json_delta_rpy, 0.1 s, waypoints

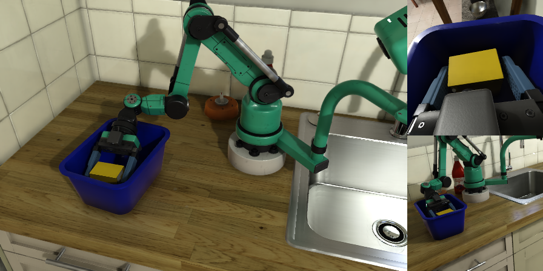R 363 -48 73, 65 62 -44, 69 -72 -1, 71. Camera 504 546 587, -44 -69 -58, -84 53 0

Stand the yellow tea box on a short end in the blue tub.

{"arm": {"position": {"x": 0.1, "y": 0.1, "z": 20.1}, "rotation": {"roll": 0.0, "pitch": 0.1, "yaw": 0.1}}}
